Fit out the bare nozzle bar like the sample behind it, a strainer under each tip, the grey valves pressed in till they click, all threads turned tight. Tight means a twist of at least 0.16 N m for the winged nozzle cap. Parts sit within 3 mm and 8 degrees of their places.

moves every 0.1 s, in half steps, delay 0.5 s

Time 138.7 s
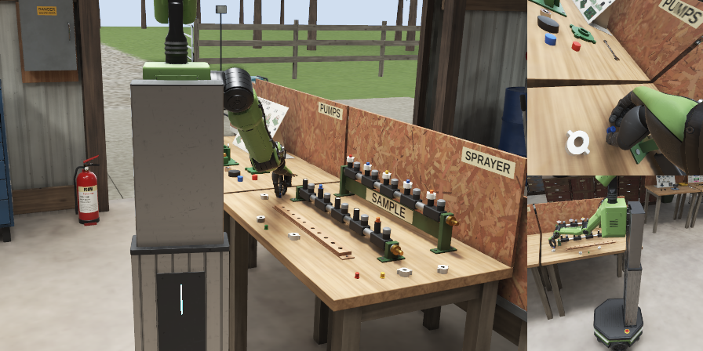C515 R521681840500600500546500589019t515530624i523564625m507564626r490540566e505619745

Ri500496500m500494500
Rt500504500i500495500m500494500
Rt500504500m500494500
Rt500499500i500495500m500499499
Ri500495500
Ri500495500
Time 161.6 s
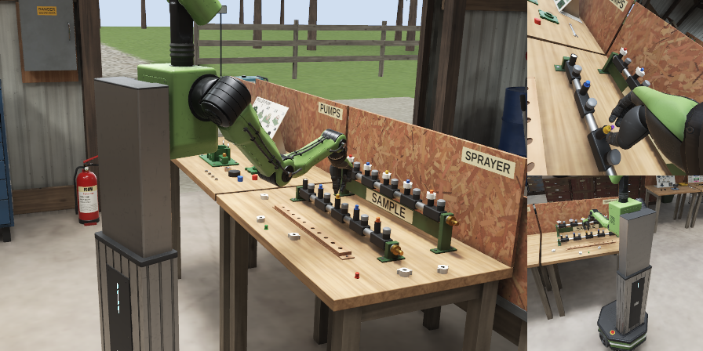C515 R570651760500600500550500587019t515530625i524564625m507564626r490540566e512616685

R503524394498526501500
R503524394500528500500
R503522394500530500500
R501522393500530500500
R501522393498532501500
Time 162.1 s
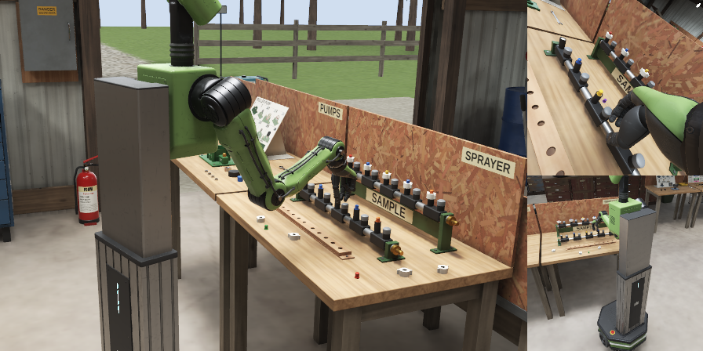C515 R570654734500600500565500576019t515530625i524564625m507564626r490540566e506631667

R502524391498532501500
R503522394500532500500
R503522394500534500500
R503522394500534500500
R501522393498534500500
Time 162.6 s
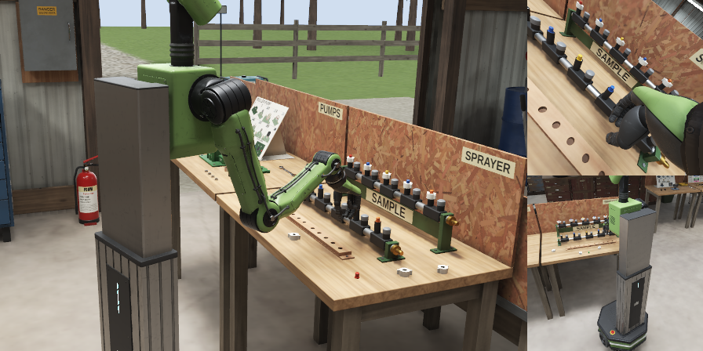C515 R570660706500600500583500556019t515530625i524564625m507564626r490540566e501639644

R501522393498534500500
R502520398500536500500
R502522400500536500500
R502522408500532500500
R503524420498528500500
